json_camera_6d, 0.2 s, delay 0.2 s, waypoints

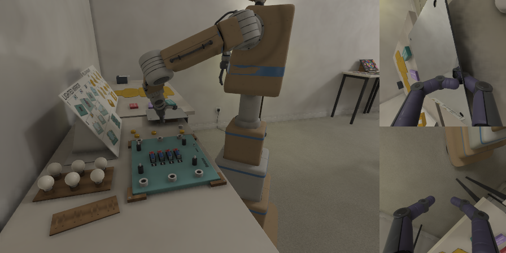R 238 -304 1368, -1 92 39, -67 28 -69, 29, tips 0 -23 146, 0 23 147. L -145 -59 1114, 3 33 94, -4 94 -33, 0, tips 0 19 141, 0 17 114. Base. Camera 425, 1 -92 -39
{"right": {"position": [0.238, -0.304, 1.368], "rotation": [0.745, 0.271, -0.610, -0.667, 0.282, -0.689], "gripper": 0.029, "thumb": [0.000, -0.023, 0.146], "index": [0.000, 0.023, 0.147]}, "left": {"position": [-0.145, -0.059, 1.114], "rotation": [0.999, 0.025, -0.039, -0.036, 0.943, -0.329], "gripper": 0.000, "thumb": [0.000, 0.019, 0.141], "index": [0.000, 0.017, 0.114]}, "base": [0.000, 0.000, 0.000]}

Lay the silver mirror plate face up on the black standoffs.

{"right": {"position": [0.238, -0.304, 1.368], "rotation": [0.751, 0.270, -0.602, -0.660, 0.284, -0.696], "gripper": 0.029, "thumb": [0.000, -0.024, 0.146], "index": [0.000, 0.023, 0.146]}, "left": {"position": [-0.144, -0.060, 1.114], "rotation": [0.999, 0.025, -0.038, -0.036, 0.945, -0.326], "gripper": 0.000, "thumb": [0.000, 0.008, 0.136], "index": [0.000, 0.024, 0.112]}, "base": [0.000, 0.000, 0.000]}
